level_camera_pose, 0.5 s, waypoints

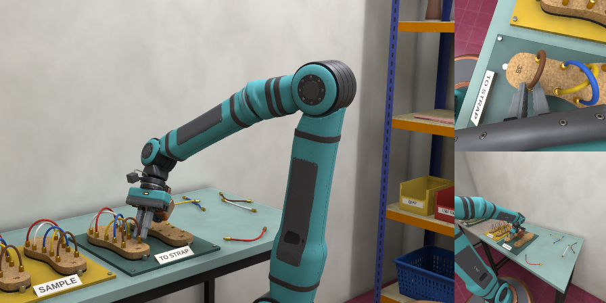R -230 568 1574, -20 86 -47, -93 -1 37, 10. Camera 627, 0 21 98, 100 -1 0
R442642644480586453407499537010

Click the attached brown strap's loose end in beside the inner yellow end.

R442645643480586453407499537000
